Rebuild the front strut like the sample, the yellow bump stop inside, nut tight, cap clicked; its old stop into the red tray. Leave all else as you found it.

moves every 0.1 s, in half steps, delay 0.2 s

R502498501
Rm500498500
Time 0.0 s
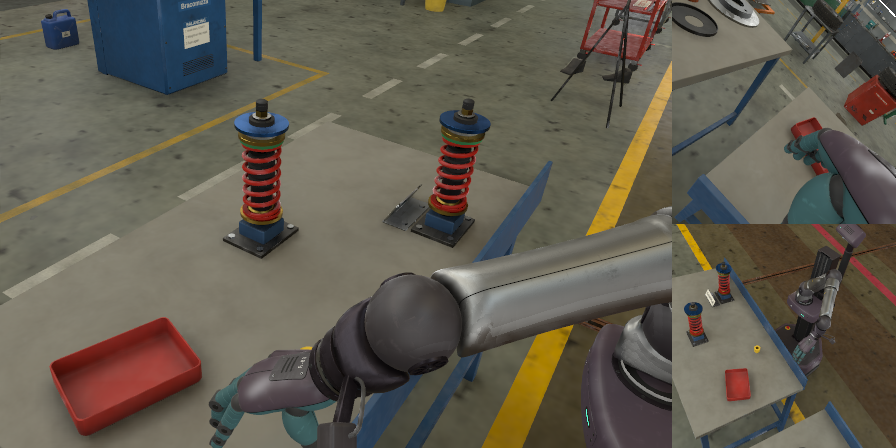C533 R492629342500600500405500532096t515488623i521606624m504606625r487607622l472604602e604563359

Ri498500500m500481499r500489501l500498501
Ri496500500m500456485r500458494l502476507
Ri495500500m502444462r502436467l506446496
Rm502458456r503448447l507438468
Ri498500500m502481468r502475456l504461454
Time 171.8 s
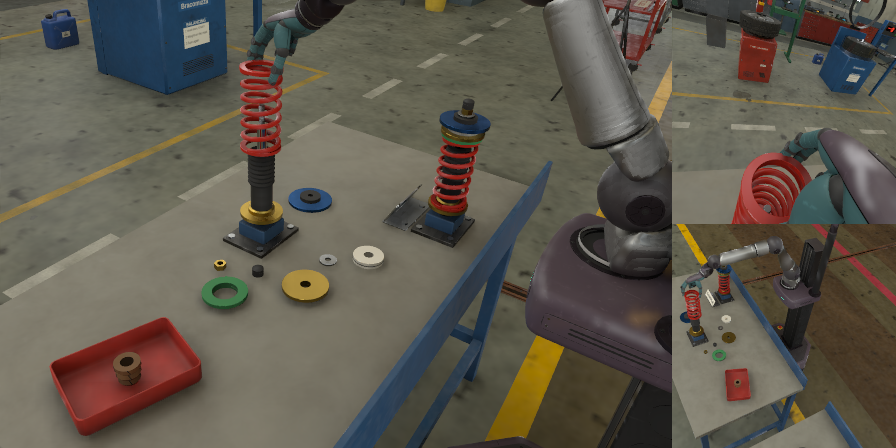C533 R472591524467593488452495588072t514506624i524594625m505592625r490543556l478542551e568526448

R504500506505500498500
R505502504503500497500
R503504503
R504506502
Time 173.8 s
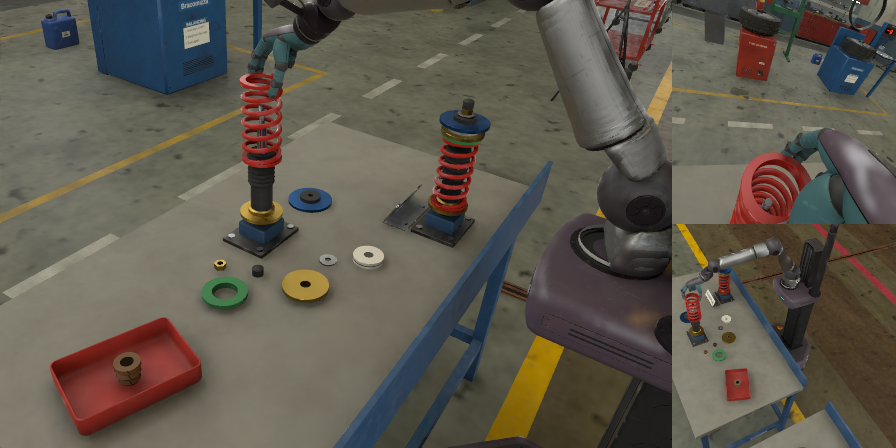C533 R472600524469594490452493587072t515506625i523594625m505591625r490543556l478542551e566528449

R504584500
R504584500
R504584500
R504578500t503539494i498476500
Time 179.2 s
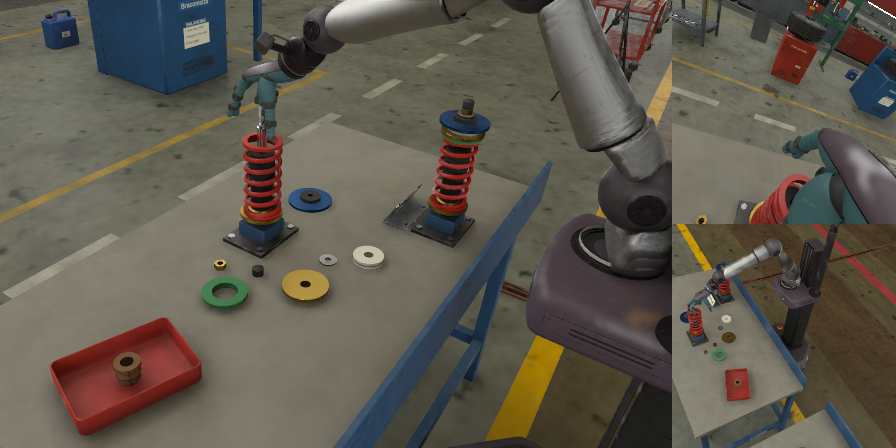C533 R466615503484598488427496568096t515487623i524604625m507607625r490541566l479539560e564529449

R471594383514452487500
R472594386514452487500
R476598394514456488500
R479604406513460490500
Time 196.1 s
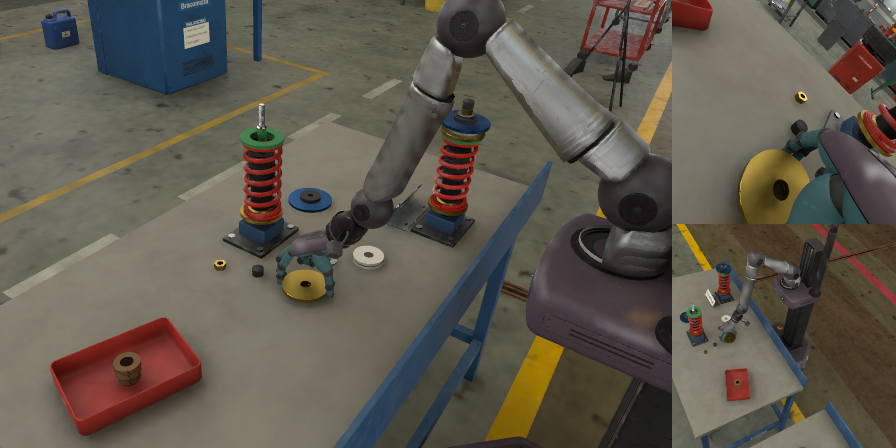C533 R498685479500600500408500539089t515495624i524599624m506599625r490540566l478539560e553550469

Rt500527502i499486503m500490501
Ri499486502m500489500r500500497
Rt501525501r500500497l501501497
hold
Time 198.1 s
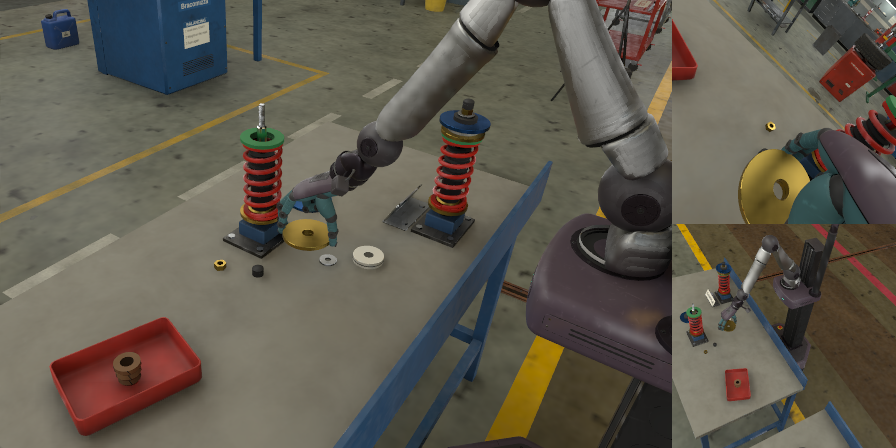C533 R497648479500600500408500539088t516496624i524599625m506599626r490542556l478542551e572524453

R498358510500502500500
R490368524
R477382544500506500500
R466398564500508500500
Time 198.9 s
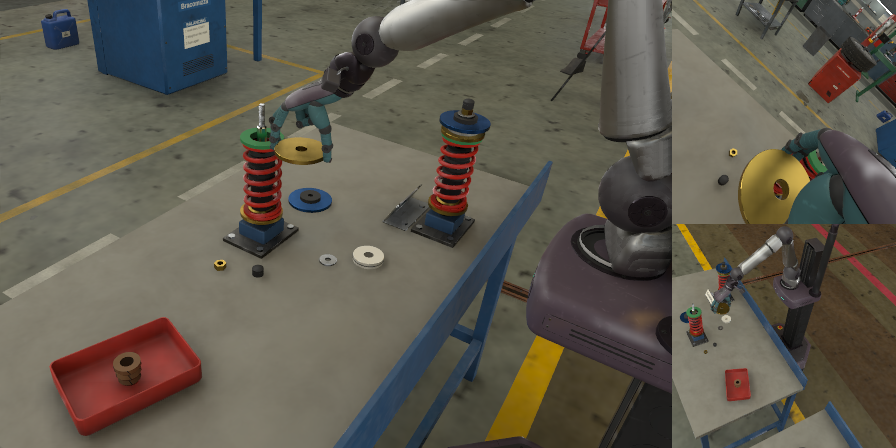C533 R490611491500600500410500544088t516496624i524599625m506599626r490542556l478542551e583517443

R435438616500512500500t500524501m501489500r500501500
R436442614501514503500
R442456606501512503500
R449472594501512503500
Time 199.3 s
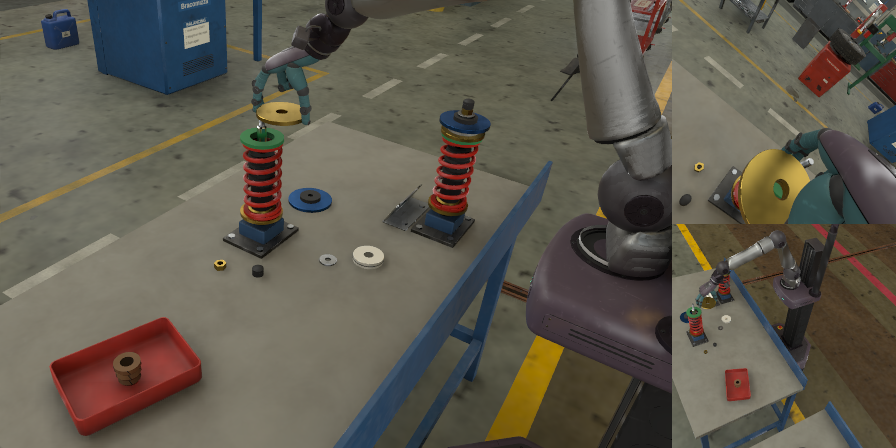C533 R479602509501600499413501550088t516496624i524599625m506599625r490543556l478542551e574523450

R462494575
R470510555500506500500
R484522532500504500500
R491524516
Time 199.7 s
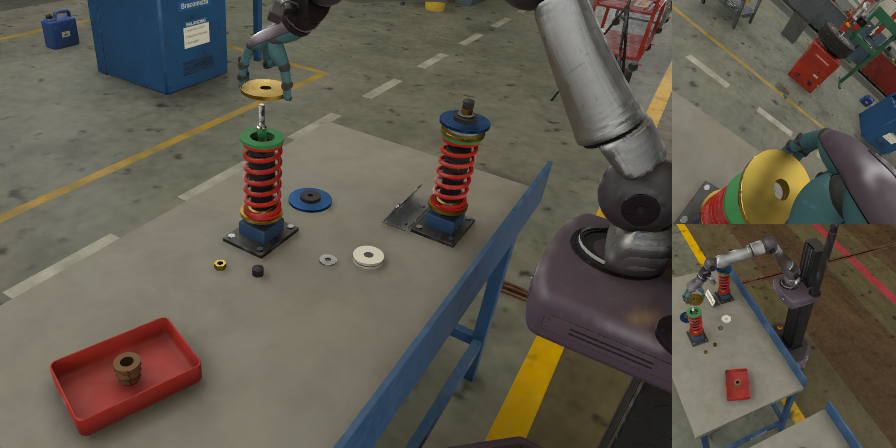C533 R472600522500600500416500554088t515496624i524599625m506599625r490543556l478542551e566530457

R499518506
Re491506496
hold
R503498499
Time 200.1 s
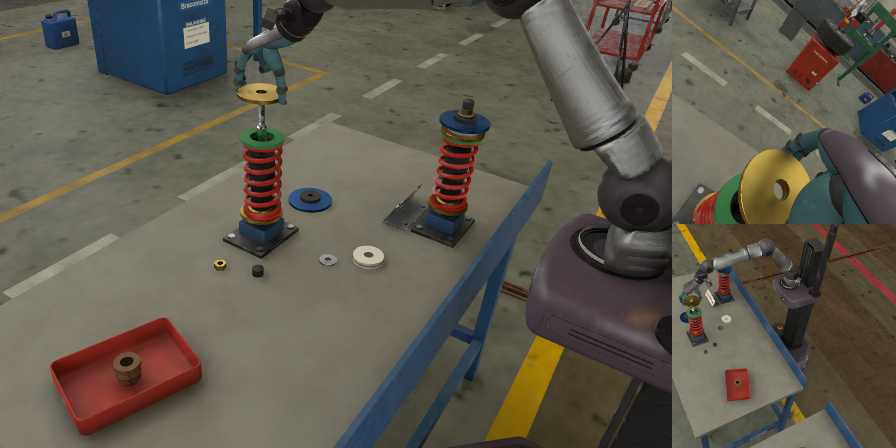C533 R471603525500600500416500555088t515496624i524599625m506599625r490543556l478542551e564533459

hold
hold
R503498497
R506500496
R506506496
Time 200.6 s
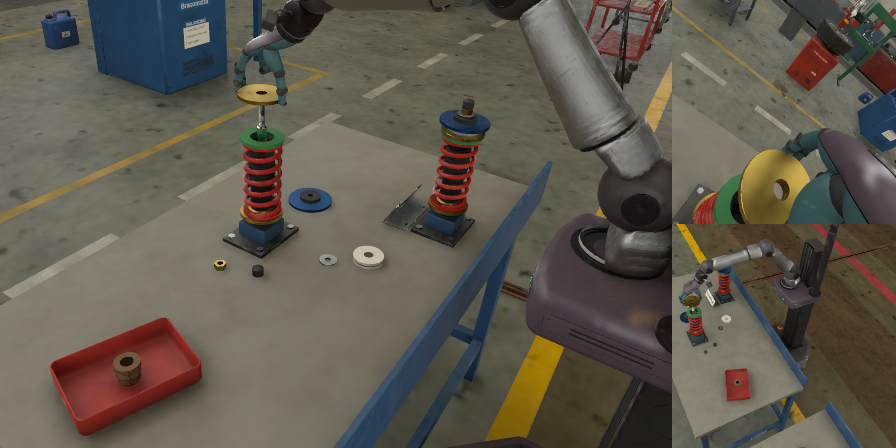C533 R470603524500600500416500555088t515496624i524599625m506599625r490543556l478542551e563533458

R506514496
R505526498
R505538498
R504552500
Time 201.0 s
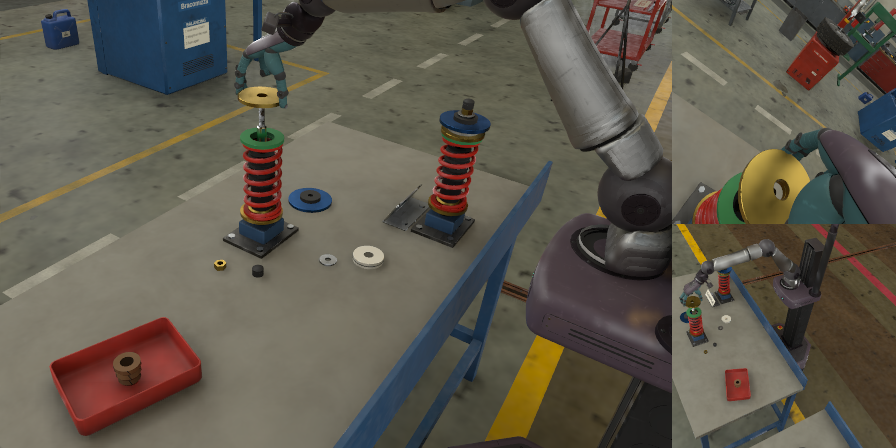C533 R471605524500600500416500555088t515496624i524599625m506599625r490543556l478542551e563532458

R504560500
R503564499
R503564499
R503556499
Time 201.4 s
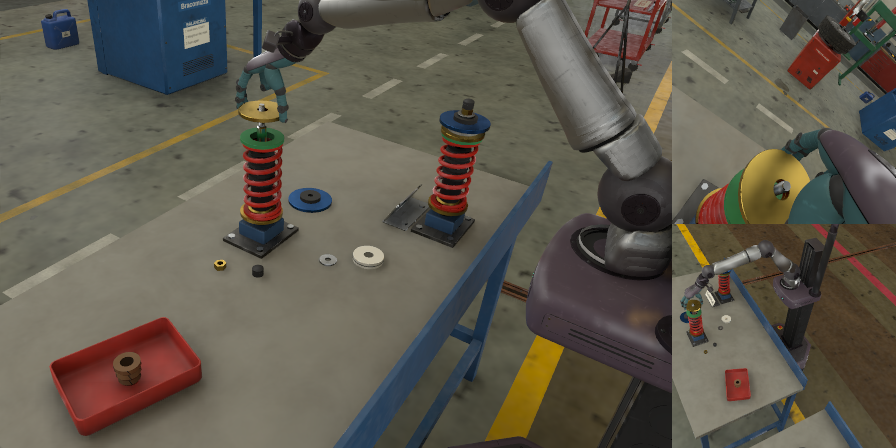C533 R471614524500600500416500555088t515496624i524599625m506599625r490543556l478542551e562534459

R503548499
R504536500
R504522500
R504512500
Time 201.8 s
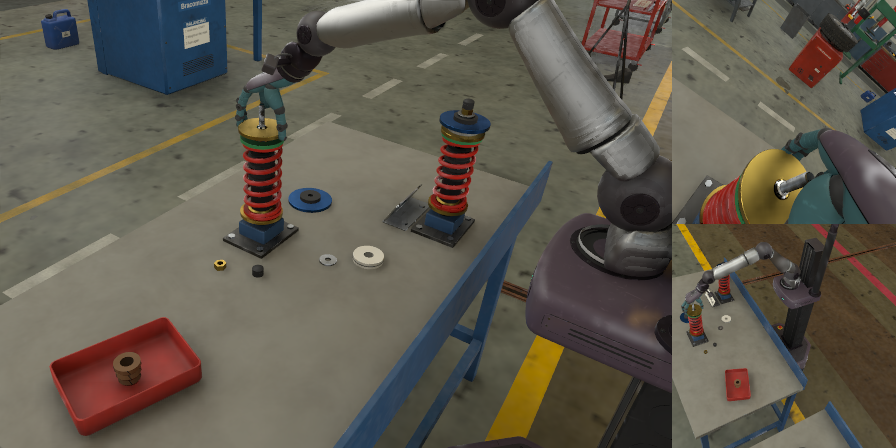C533 R471623524500600500416500555088t515497624i524599625m506599625r490543556l478542551e560537460

hold
hold
hold
Rt501517501i498489501m501491500
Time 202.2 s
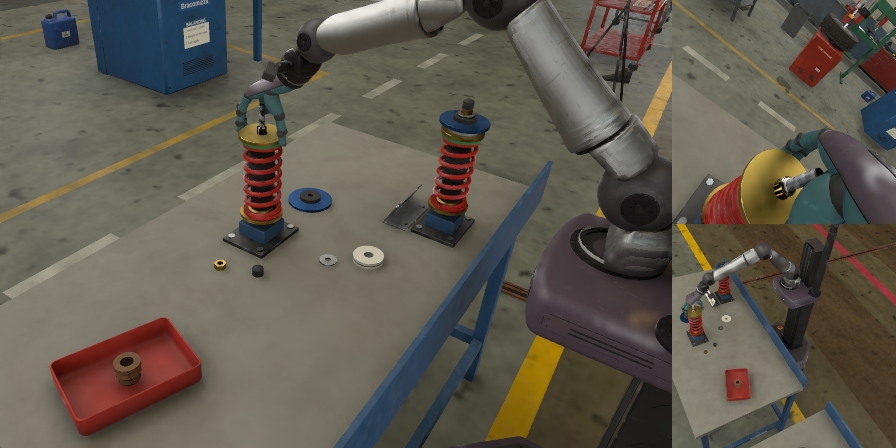C533 R471624524500600500416500555090t515496624i524601625m506601625r490543556l478542551e560537461

Rt500506501i499496501m500497500
Rt500499500i500501500m500501500
Rt500497500i500503500m500503500
Rt500495500i500504500m500505501
Rt500492498i500505499m500505500r500498503l500499504
Rt500494499i500503499r500498506l500499503
Rt500497499r500499504l501498506
Ri500499500r500500502l501500503
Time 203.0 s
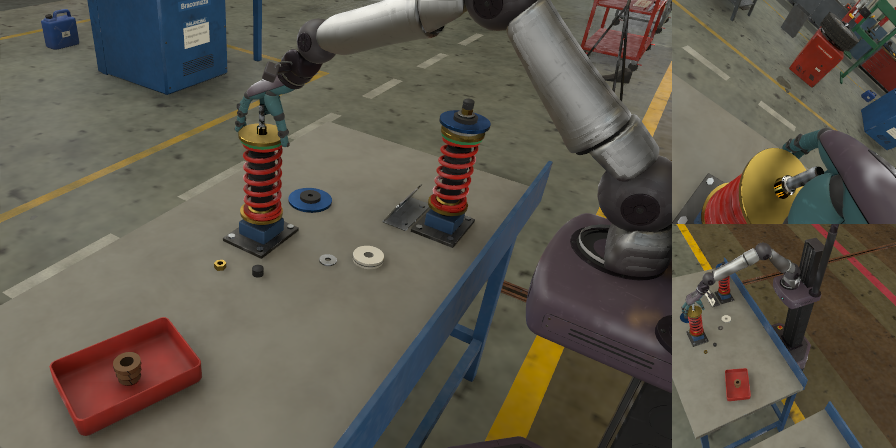C533 R471625524500600500416500555096t515488623i524606624m506606626r490541559l478541553e560537461

Rr500500502l500501503
Rl500500502
Rr500500502l500500502
Rr500500502
Rr500500502l501500501
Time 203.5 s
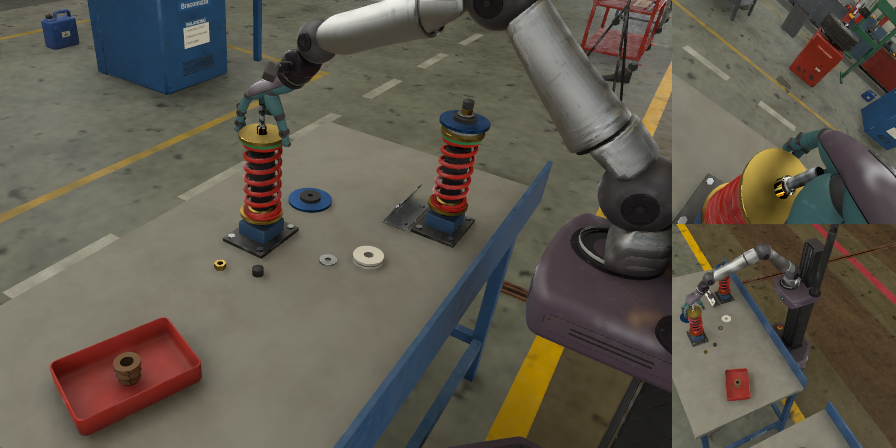C533 R471625524500600500416500555096t515488623i524605624m506607625r490541563l478540558e560537461

Rr500500502
hold
Rl500499501
Rr500499501
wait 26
R502488501
R502476501
R502448501
R503424499
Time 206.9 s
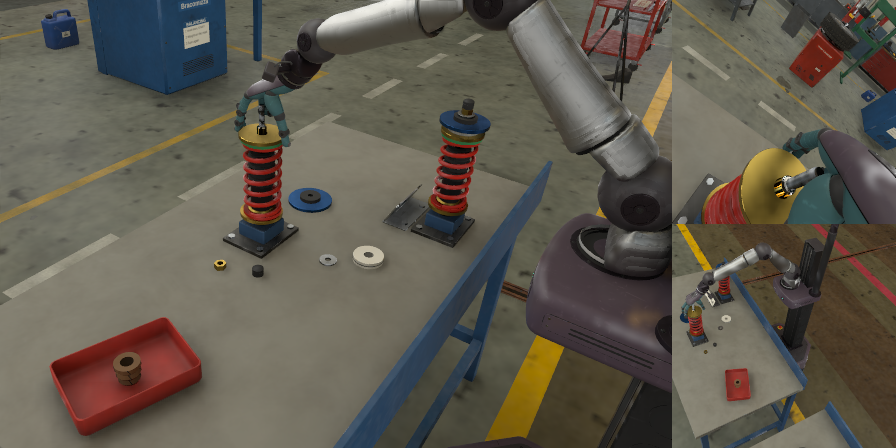C533 R471624524500600500416500555096t515488623i524605624m506607625r490540566l478539560e560537461

R503392499
R505374498t500508502i500493502m500495500
R515378496i500492502
R529398493500502500500t500507501i500493501m500495500
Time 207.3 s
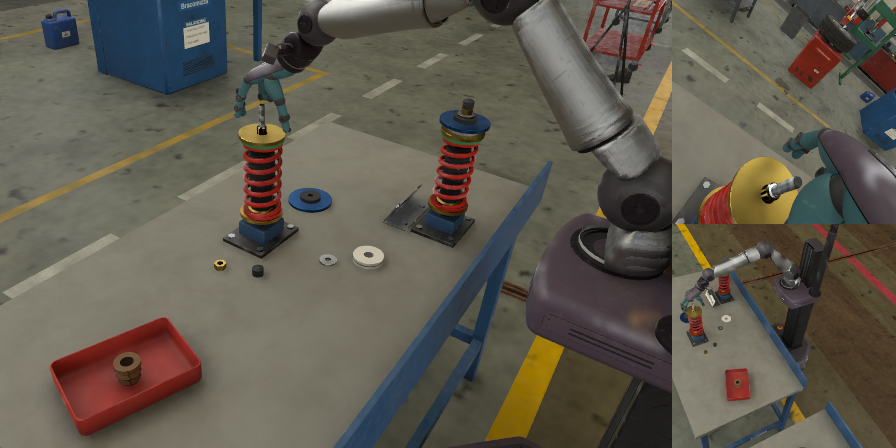C533 R471612524500600500416500555096t515488623i524605624m506606625r490540566l478539560e563533458

R551438487500504500500m500495500
R573478481500506500500t500502500i500501500m500498500
R595522475500508500500t500510501i500496500m500495500r500500498l501500498
R610552471500508500500t499500500i500499500m500498500r500500501l501500500
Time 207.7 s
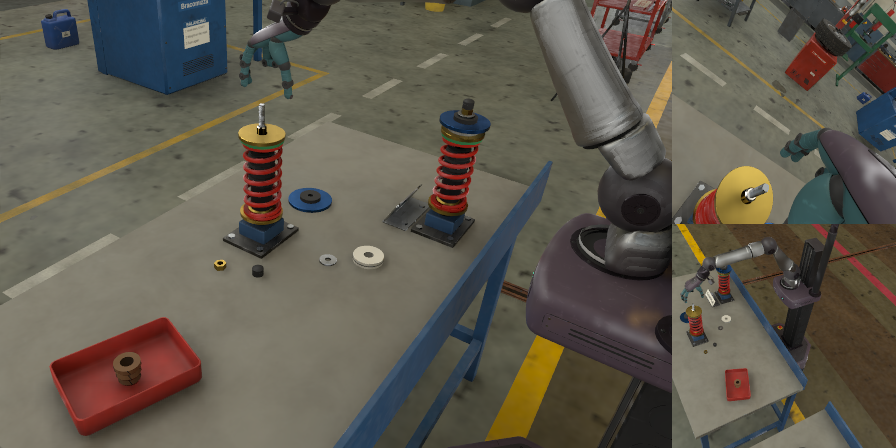C533 R476597522500600500417500556087t515496624i524597626m506600625r490540566l478539560e569527455

R621572467500510500500t500498500r500500501
R625578466500510500500r500500501l500500501
R626582465500510500500i500501500
R626582465500510500500i500501500
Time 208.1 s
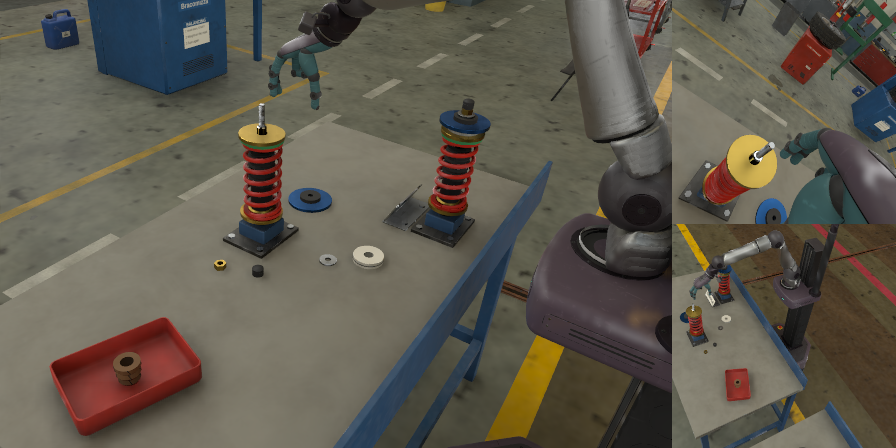C533 R492605518500600500420500560084t515497625i524596626m506597625r490540566l479539560e580519450

R626582465498510499500
R625582466498510499500
R618586468498508499500
R606594471501508498500
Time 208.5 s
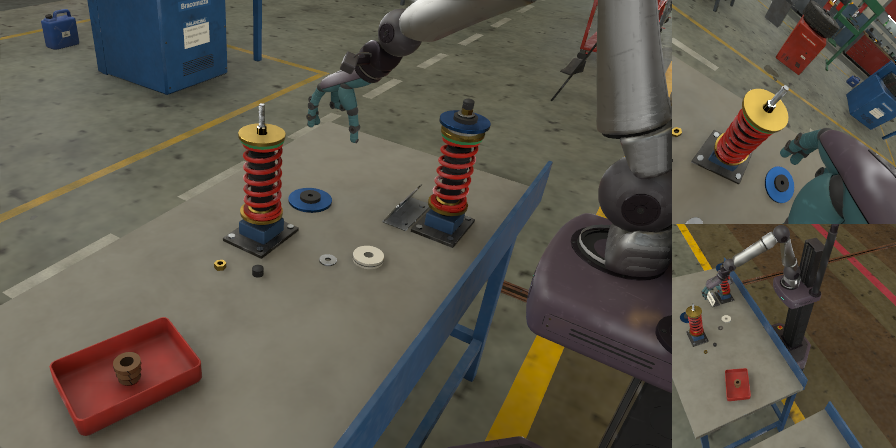C533 R511618512499600500423500564086t515496625i524597626m506597625r490540566l479539560e589515448

R584606477501506498500
R564618484
R540632489
R522640494
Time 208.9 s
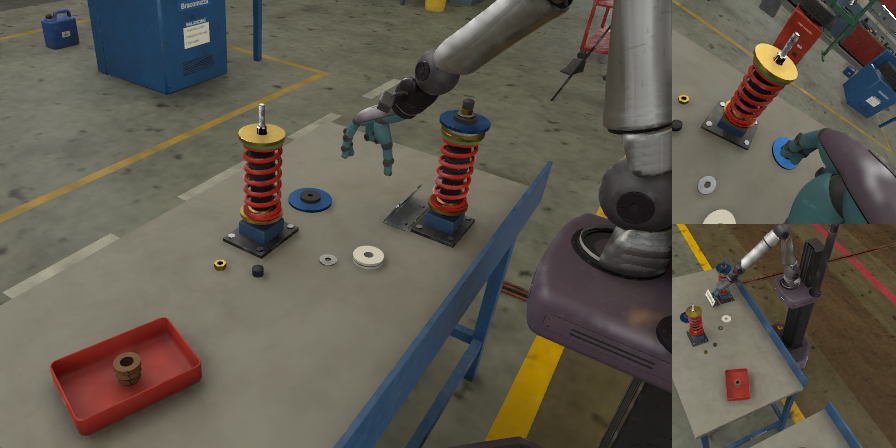C533 R527633508500600500426500567086t515496625i524597626m506597625r490540566l479539560e592515454

R509646495
R503644497e449592626
R501632498
R503614499
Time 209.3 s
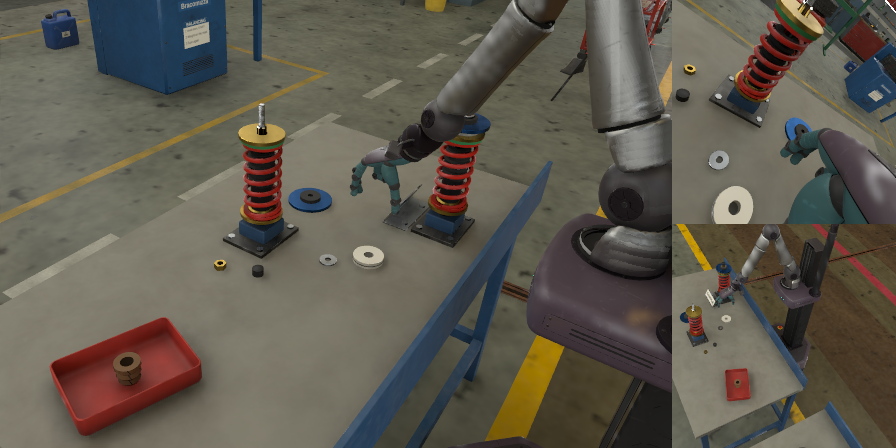C533 R531655507501600500426501568086t515496625i524597626m506597625r490540566l479539560e585526473

R503586499
R503558497
R503532499
hold
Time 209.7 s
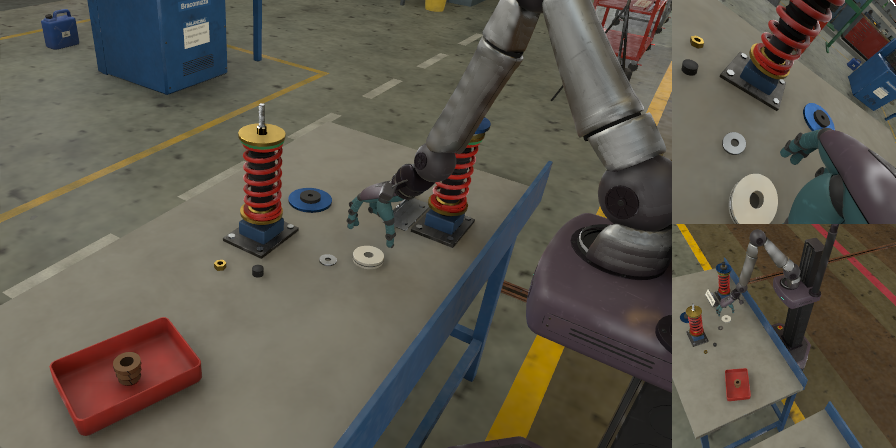C533 R531673507500600500426501568086t515496625i524597626m506597625r490540566l479539560e579538485

hold
hold
hold
hold
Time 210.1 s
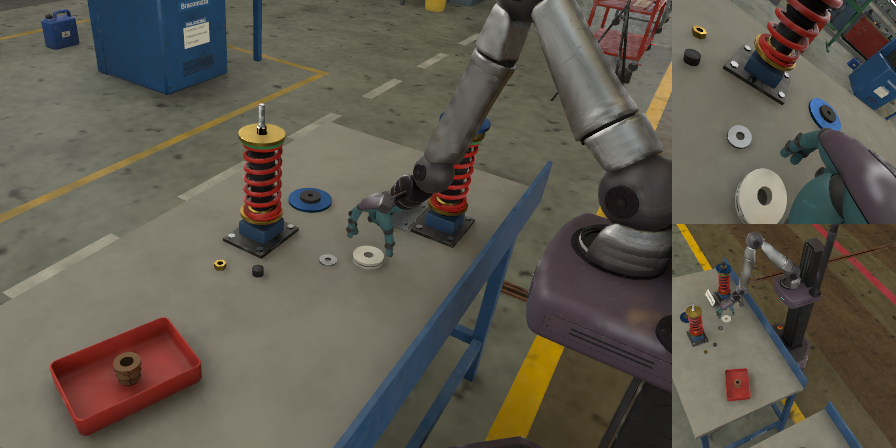C533 R531676507500600500426500568086t515496625i524597626m506597625r490540566l479539560e579540487

hold
hold
R500500500
hold
hold
R501498498
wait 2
R503506499
R503514499
R503526499
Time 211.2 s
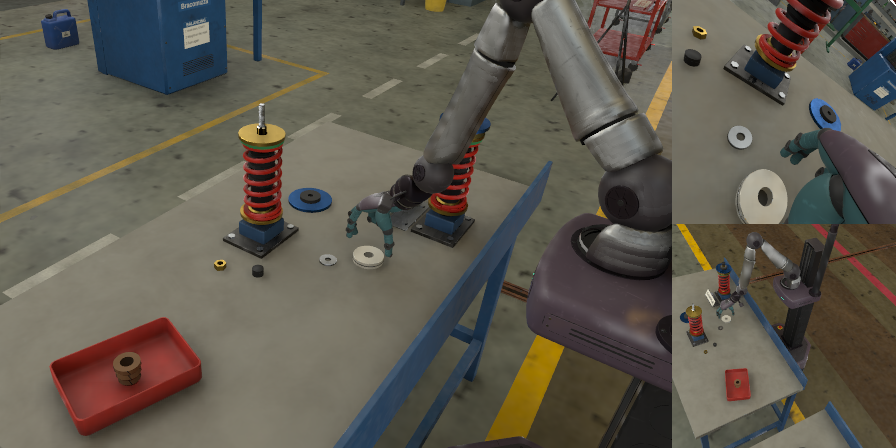C533 R531676507500600500426500568086t515496625i524597626m506597625r490540566l479539560e578540486

R501534498
R501538498
R501536498
R502526501
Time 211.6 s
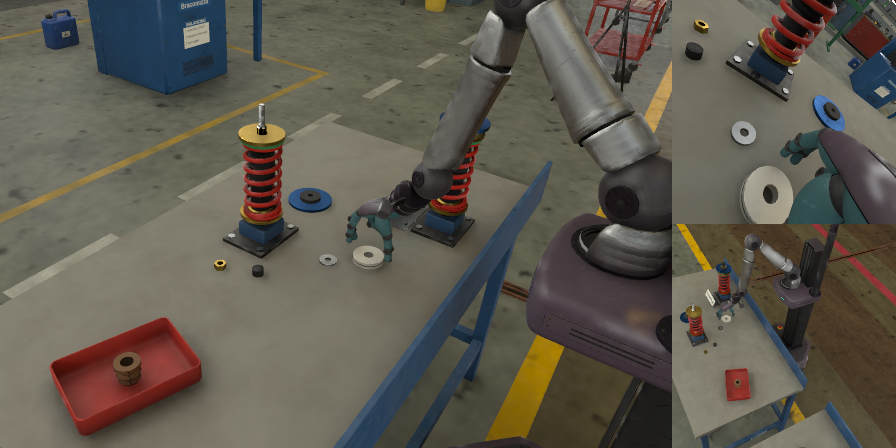C533 R531681507500600500426500568086t515496625i524597626m506597625r490540566l479539560e576544489

R502516501
R502508501
hold
hold
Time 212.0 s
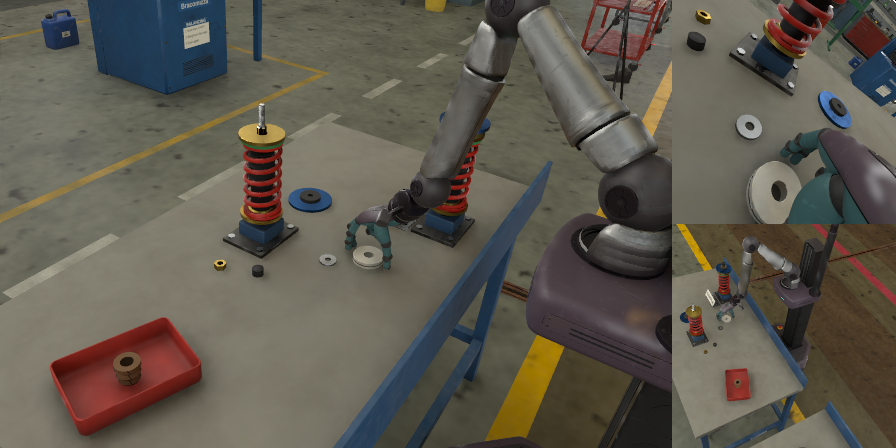C533 R531684507500600500426500568086t515496625i524597626m506597625r490540566l479539560e575547491

Rt500505500i500495500m500494500
Rt500511500i500489500m500488500
Rt500511500i500489500m500488500
Rt500510500i500489500m500488500
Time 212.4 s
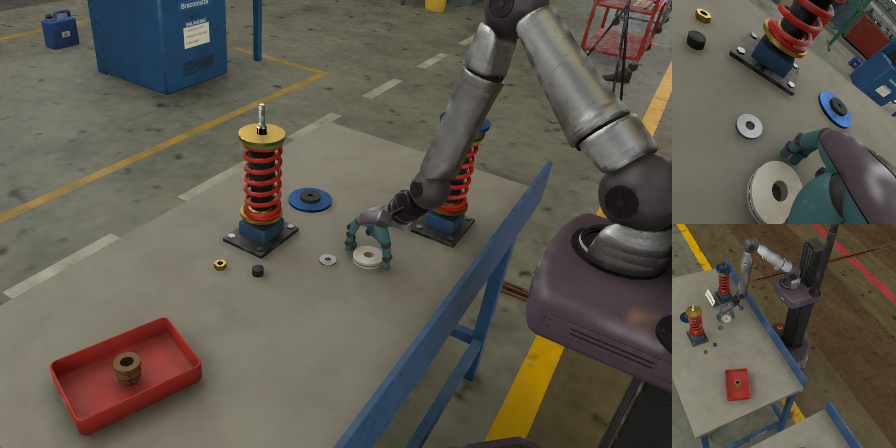C533 R531685507500600500426500568076t515501625i524592626m506592625r490540566l479539560e575548491

Rt500510500i500489500m500490500
Rt500499500i500500499m500499500
Rt500506500i499500500m500499500r500500499l500500499
Rt501514499i499498500m500496499r500500497l501500497
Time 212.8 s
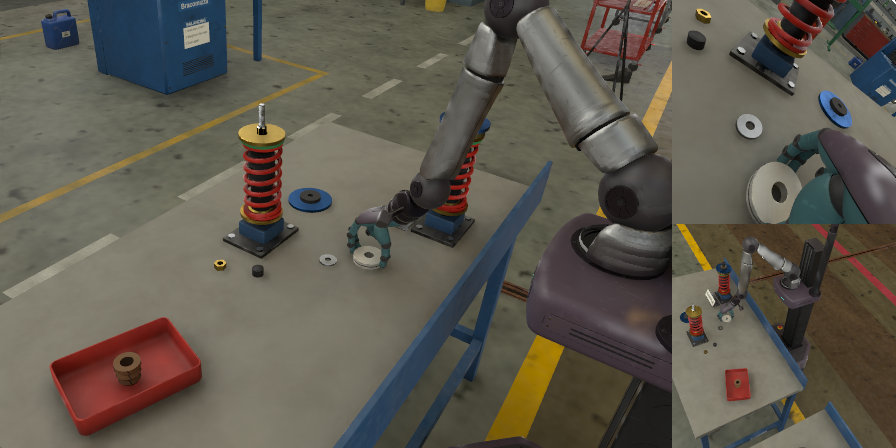C533 R531685507500600500426500568061t515506625i524583626m506583626r490540566l479539560e575548491

Rt501519499i499493500m500493499
Rt500516499m500492498r500500497
Rt500517498i500490499m500489498r500500497l501500497
hold
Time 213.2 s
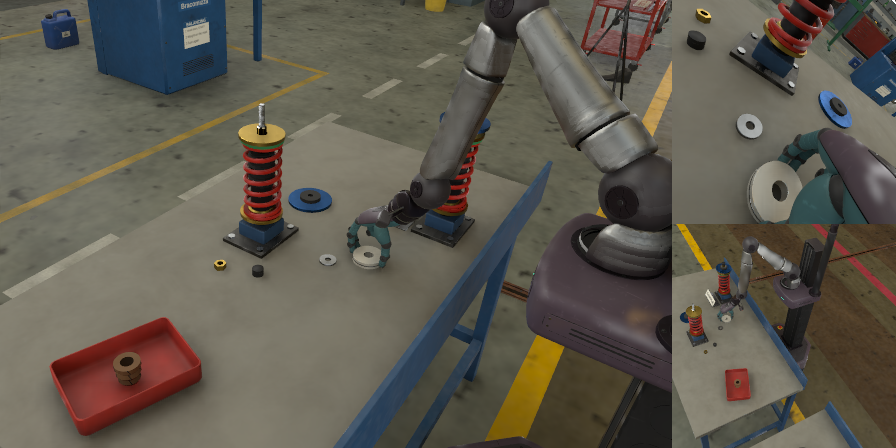C533 R531685507500600500426500568060t515509625i524583625m506583625r490540562l479539556e575548491

Rr500500497
Rt501518498r500501497l500500498
hold
R501496498
R501488498r500501498l500501498
R503476499
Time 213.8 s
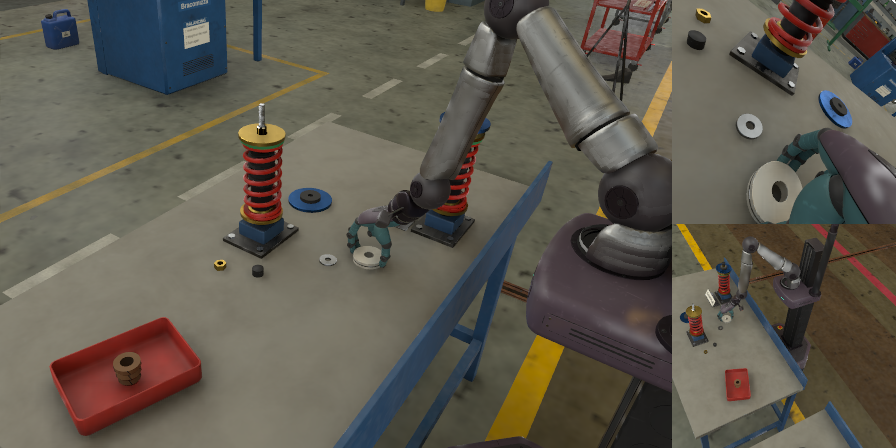C533 R531685507500600500426500568060t515508624i524583625m507583625r490540559l479539553e575548491

R503452499
R502428501r499501499l500501499
R502398501
R502374501
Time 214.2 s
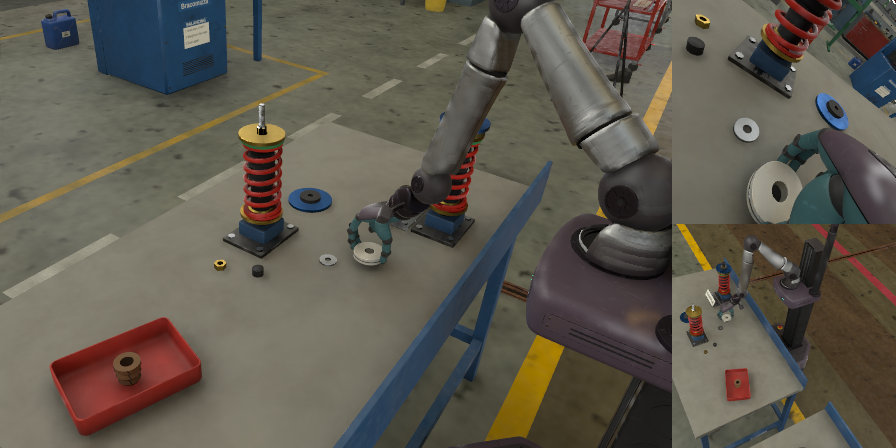C533 R531679507500600500426500568060t515508624i524583625m507583625r490541557l479540551e577542488

R503358499r500502499l500501500
R503352499
R501350498
R500350500
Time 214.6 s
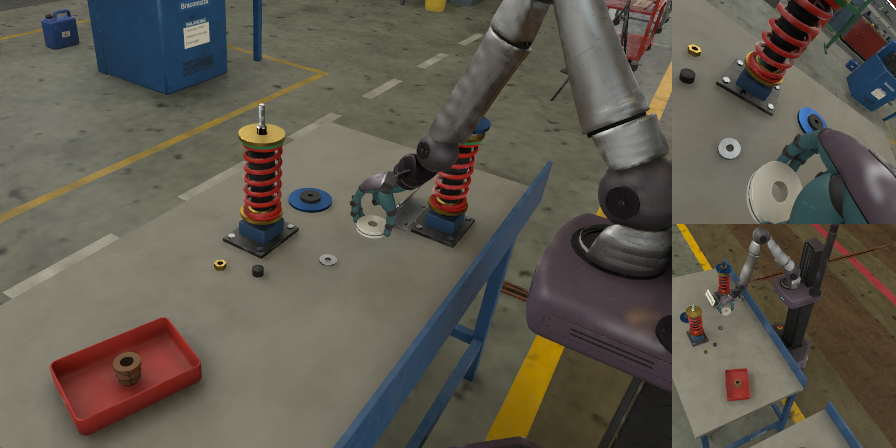C533 R531659507500600500426500568060t515508624i524583625m507583625r490543556l478542551e585526474

R494354499
R486360503
R466372507500498500500
R445386516500496500500
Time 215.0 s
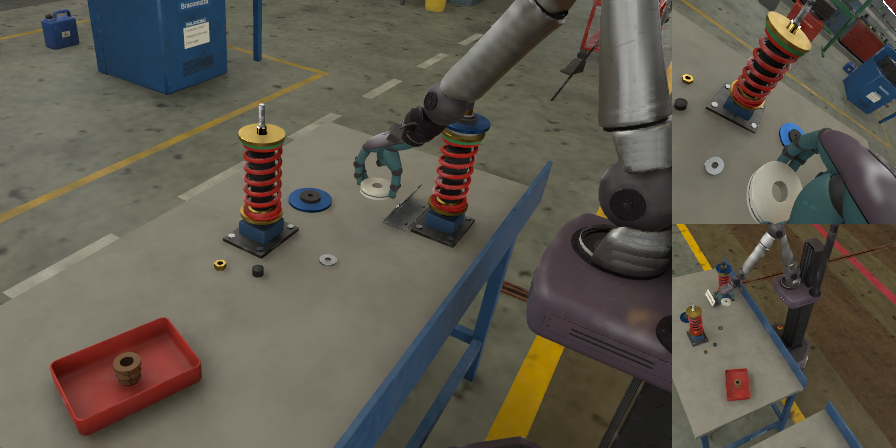C533 R530636507500600500426500568060t515508624i524583625m507583625r490543556l478542551e593515454

R421404523500494500500
R401418529500492500500
R384428533500492500500
R376432536500490500500
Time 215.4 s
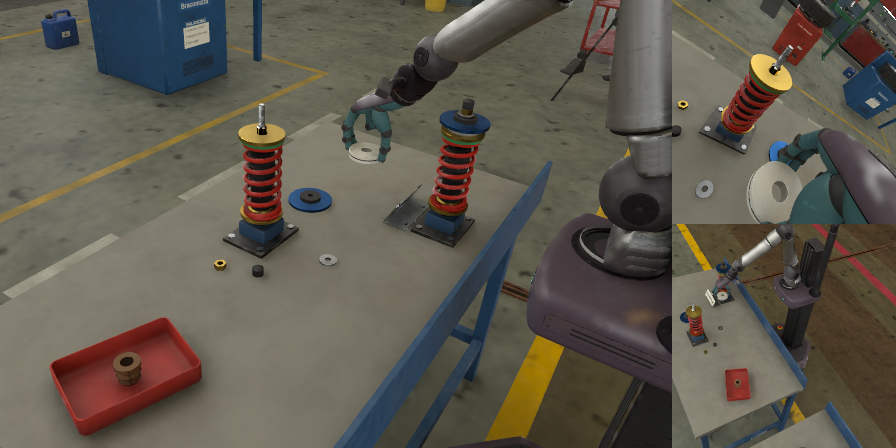C533 R519620510500600500425500566060t515508624i524583625m507583625r490543556l478542551e591514445

R373434537500490500500
R373434537499490502500
R374436535501490503500
R374438535501490503500e424550531
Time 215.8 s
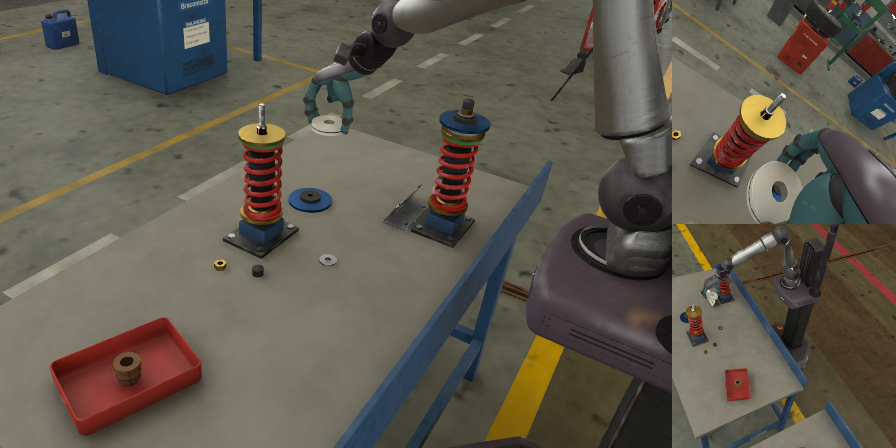C533 R499609516501600500421501562060t515508624i524583625m507583625r490543556l478542551e581518448

R381448534502490501500e423556532
R392462530500492500500e427560534
R413482526499492502500e438556534
R435498520e453546530
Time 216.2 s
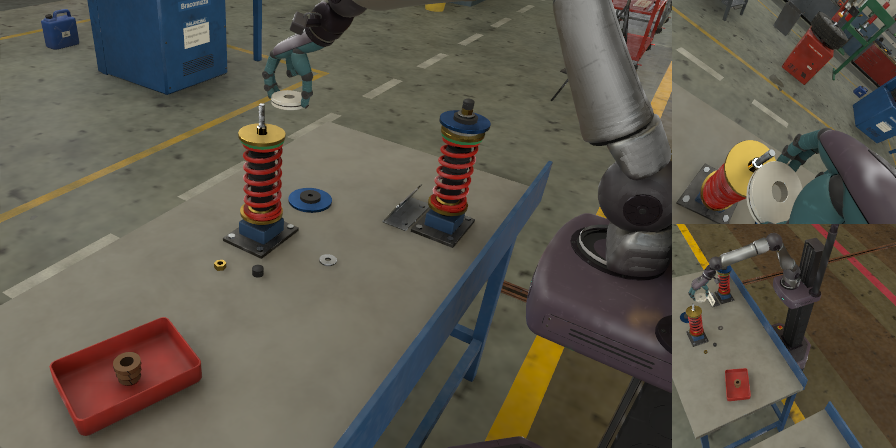C533 R480601522501600500418501557060t515508624i524583625m507583625r490543556l478542551e569526453

R462510512501496503500
R480516507
hold
R499508502
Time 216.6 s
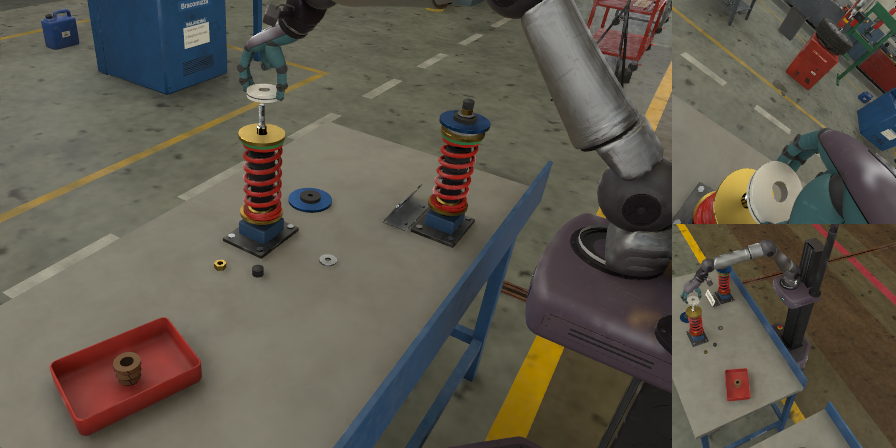C533 R471602524500600500417500555060t515508624i524583625m507583625r490543556l478542551e563532457

hold
R503500499
hold
hold
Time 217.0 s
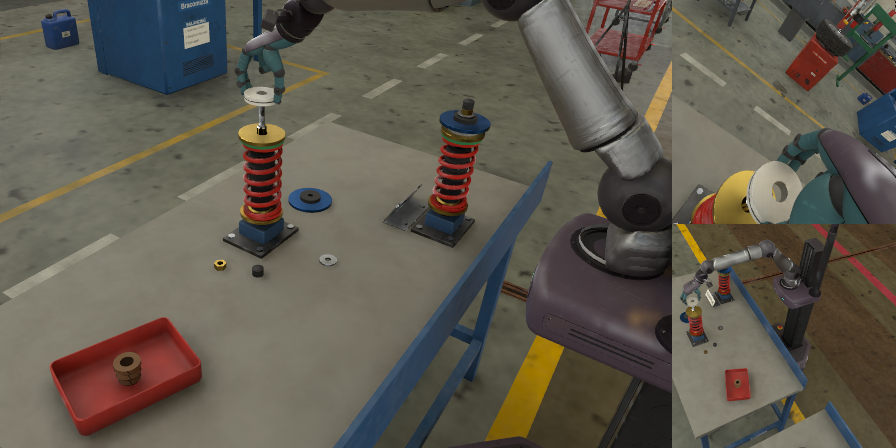C533 R470603524500600500417500555060t515508624i524583625m507583625r490543556l478542551e563533457

R504498500496500498500
R504498502492500499500
R503498503488500497500
R502498505484500497500
R502498505480500496500
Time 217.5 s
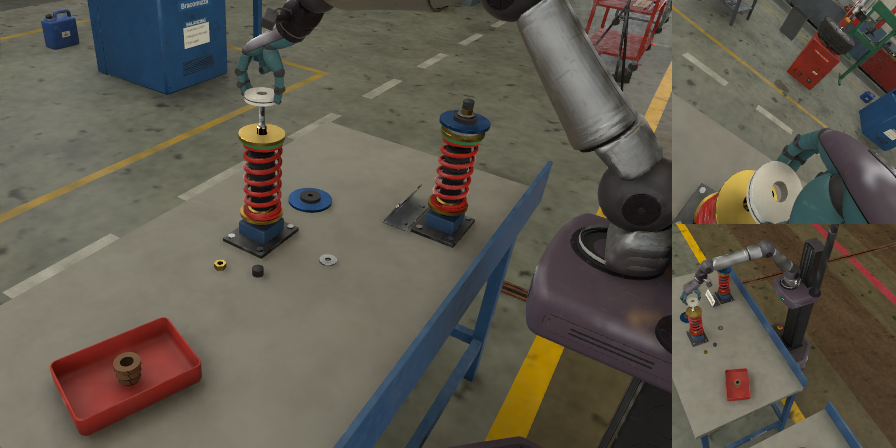C533 R470603524501600497417502555060t515508624i524583625m507583625r490543556l478542551e562533458

R503498503477500497500
R503498503482500497500
R504498502486500498500
hold
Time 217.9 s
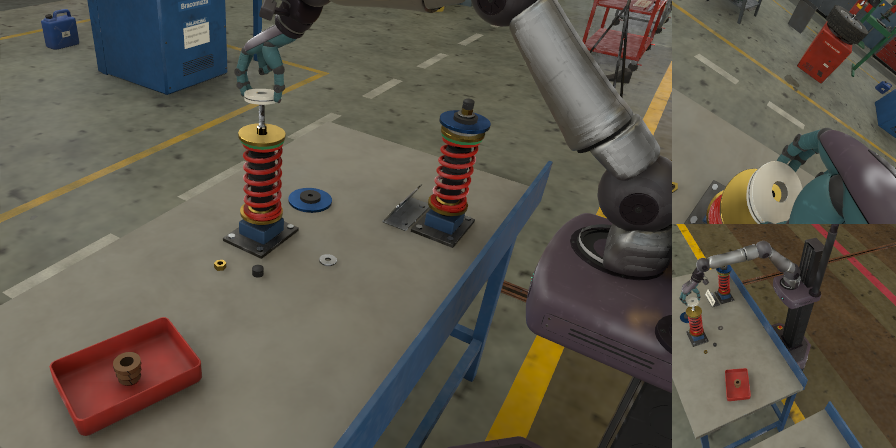C533 R470603524503599486417510554060t515508624i524583625m507583625r490543556l478542551e561537463

hold
hold
hold
R502502501t502519499m499490498
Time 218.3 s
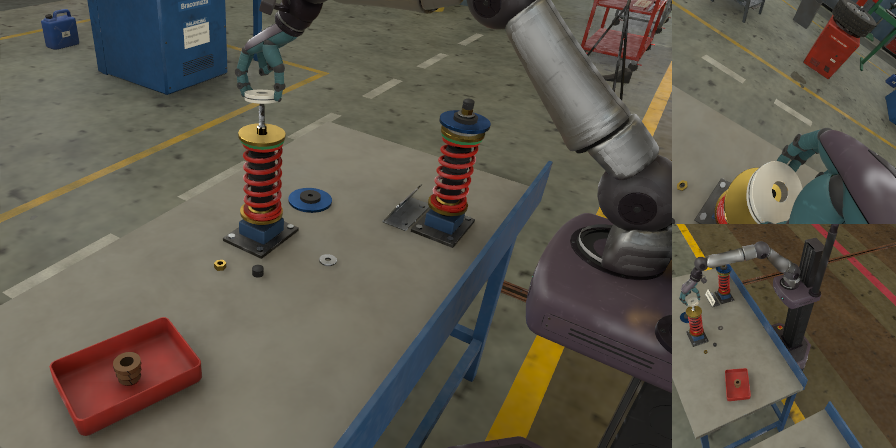C533 R470603524503598483417512554060t515508624i524583625m507583625r490543556l478542551e561538464

R501504503
R501514503
R501522503
R502536501
R502546501
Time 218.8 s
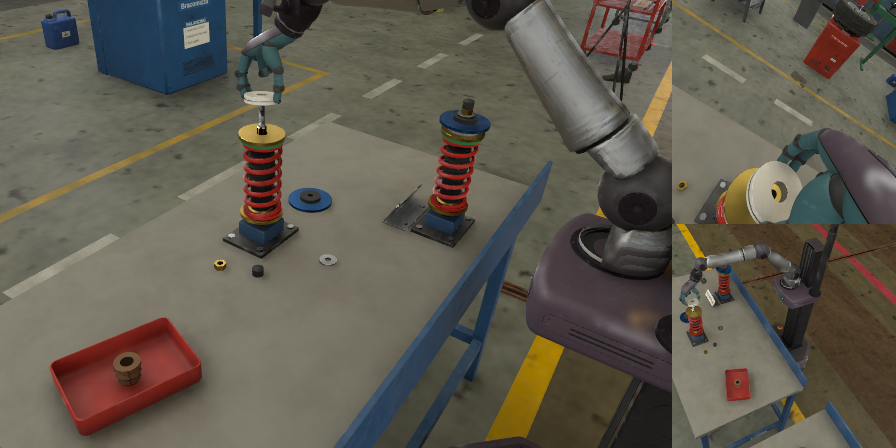C533 R470605525503598483417512554060t516508625i524583625m506583625r490543556l478542551e561538465

R503558499
R503562499
R503560499
R502550501
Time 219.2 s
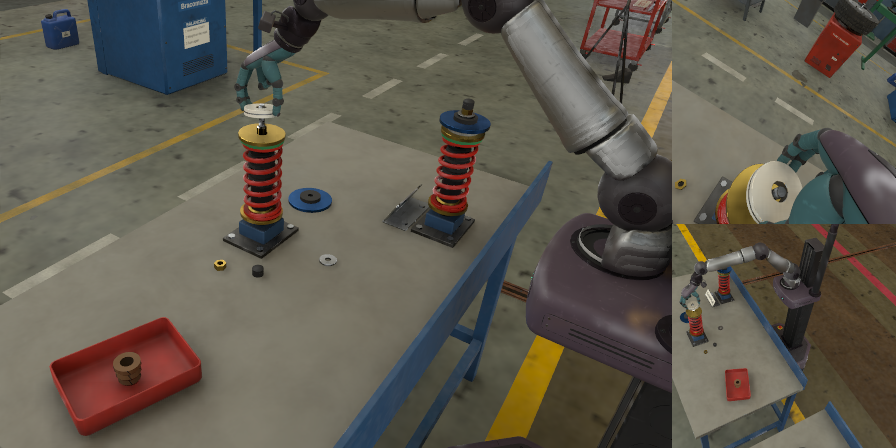C533 R470613525503598483417512554060t516508625i524583625m506583625r490543556l478542551e560540466

R502536501
R503524499t500519498
R503512499
hold
